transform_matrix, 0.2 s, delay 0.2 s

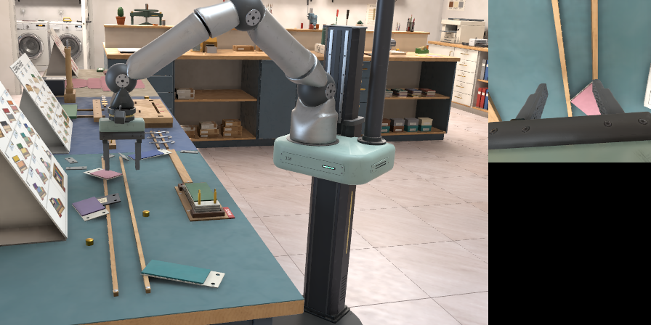R 611 -235 50, 1 0 -100, 77 -63 1, 65. Camera 1545 837 471, -78 -57 -28, -60 80 4
matrix: 0.632 0.775 0.012 0.611 0.775 -0.632 -0.005 -0.235 0.004 0.012 -1.000 0.050; gripper: 0.065

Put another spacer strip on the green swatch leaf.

matrix: 0.642 0.767 0.002 0.611 0.767 -0.642 0.000 -0.354 0.001 0.002 -1.000 0.046
